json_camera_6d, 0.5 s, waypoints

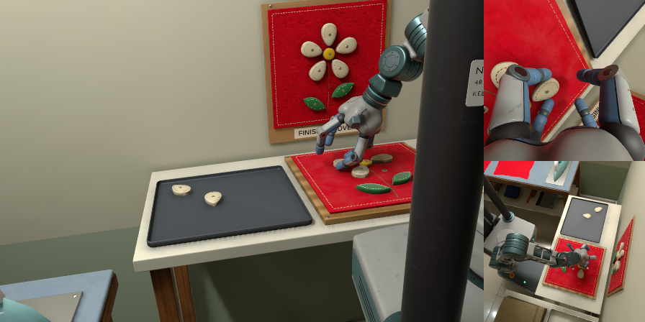R 236 -23 978, -40 71 59, -18 -69 70, 68, tips 0 -44 157, 43 0 157, 0 43 157, -44 0 157. Camera 409, -8 -92 -38
{"arm": {"position": [0.236, -0.023, 0.978], "rotation": [-0.900, -0.176, -0.399, -0.179, -0.687, 0.705], "gripper": 0.068, "thumb": [0.000, -0.044, 0.157], "index": [0.043, 0.000, 0.157], "middle": [0.000, 0.043, 0.157], "ring": [-0.044, 0.000, 0.157]}}

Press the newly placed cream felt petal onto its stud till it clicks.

{"arm": {"position": [0.239, -0.047, 0.979], "rotation": [-0.908, -0.119, -0.401, -0.197, -0.724, 0.661], "gripper": 0.081, "thumb": [0.000, -0.050, 0.157], "index": [0.049, 0.000, 0.157], "middle": [0.000, 0.049, 0.157], "ring": [-0.050, 0.000, 0.157]}}
